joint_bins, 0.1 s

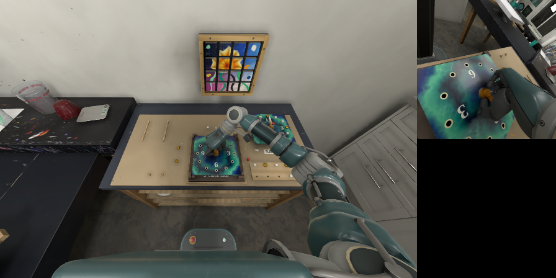R joints 48 31 -58 85 90 -83 -77, 476 -36 857, 0 0 -100, -48 88 0, 18, tips 18 24 107, 18 68 108, 6 45 63, -10 43 56, -22 42 51. Torso joints 742. Base. Head 0 54. Camera 128 -2 1453, 59 0 -81, 0 -100 0

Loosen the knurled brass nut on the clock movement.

121 135 131 141 117 146 161 48 128 128 128 128 128 128 128 127 130 128 127 131 129 127 131 128 128 128 128 128 128
